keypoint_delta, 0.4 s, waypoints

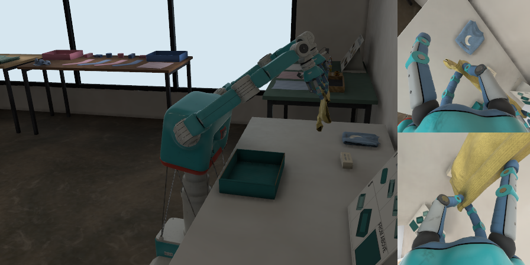R 519 478 1679, 47 87 -18, 82 -50 -28, 2, tips 0 -8 122, 85 0 118, 0 7 122, -85 0 117. L 610 477 1959, 47 87 -16, 82 -50 -28, 0, tips 0 5 123, 75 0 122, 0 -8 123, -75 0 122. Base. Camera 781, -1 35 94, 100 4 0

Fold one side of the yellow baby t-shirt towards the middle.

R512512493508498504500502508t500520485i501500499m500471476r500500500 L501512495506498506498502506t500477483i501500500m500530476r500500500 B500500499
